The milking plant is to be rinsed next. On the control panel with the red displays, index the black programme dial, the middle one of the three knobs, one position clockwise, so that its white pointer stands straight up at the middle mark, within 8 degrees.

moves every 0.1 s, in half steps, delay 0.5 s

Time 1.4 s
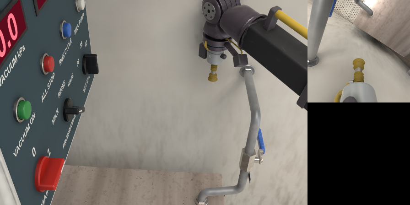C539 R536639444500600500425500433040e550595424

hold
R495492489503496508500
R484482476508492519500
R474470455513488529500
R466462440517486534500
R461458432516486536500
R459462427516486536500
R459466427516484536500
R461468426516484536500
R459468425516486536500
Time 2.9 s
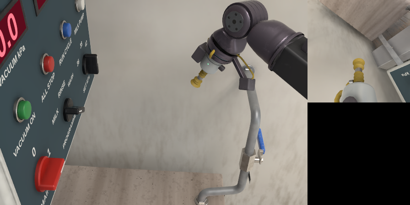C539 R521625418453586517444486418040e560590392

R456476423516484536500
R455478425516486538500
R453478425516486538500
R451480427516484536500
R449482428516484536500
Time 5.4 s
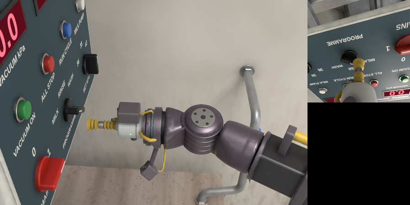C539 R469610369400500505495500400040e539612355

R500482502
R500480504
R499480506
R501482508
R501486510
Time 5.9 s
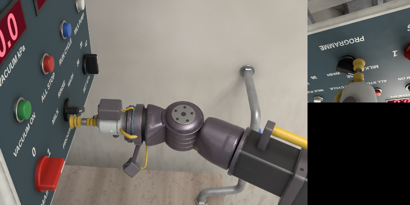C539 R464608370400500506494500400040e535611356

R501488510
R501494508
hold
hold
hold
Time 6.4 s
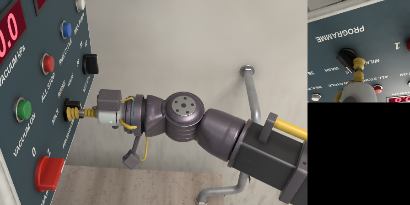C539 R464604371400500506494500400040e534607357

hold
R515500495
R535502490500500498500
R566498489499500494500
R586494489499500488500
R597488492499500486500
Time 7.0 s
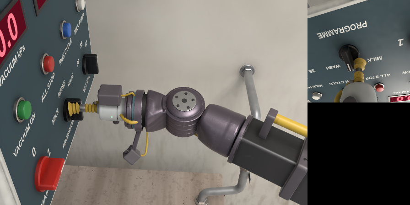C539 R464603372400500506494500400040e534607358

R597486496499500486500
R579486498499500488500
R559488498499500490500
R530492499
R510496499500500498500
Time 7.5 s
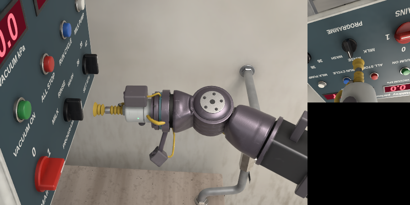C539 R481602370400507506494500400040e550603354

hold
hold
hold
hold
hold
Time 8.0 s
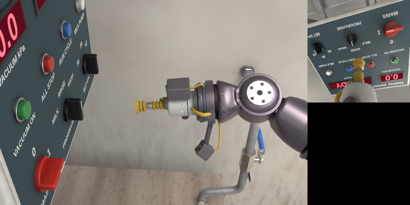C539 R493600369401514506494500400040e561599353

hold
hold
hold
hold
hold
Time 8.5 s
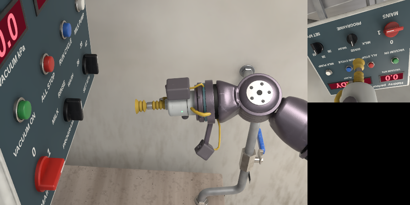C539 R493600369401514506494500400040e561599353

hold
hold
hold
hold
hold
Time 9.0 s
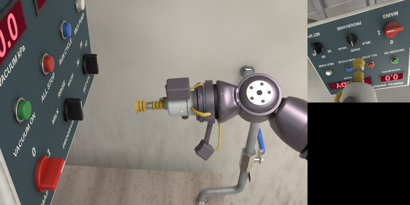C539 R493600369401514506494500400040e561599353

done
